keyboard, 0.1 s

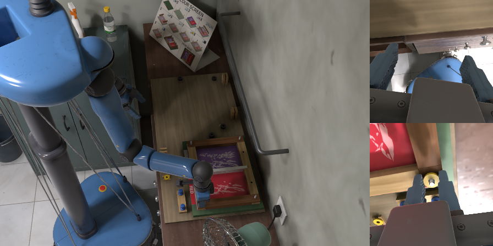R 63 1472 795, 0 100 0, 13 0 -99, 23. L -217 1441 1270, 56 82 -8, -14 1 -99, 94. Base. Camera 1547, 0 77 63, 100 0 0

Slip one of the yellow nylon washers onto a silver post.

R> z15
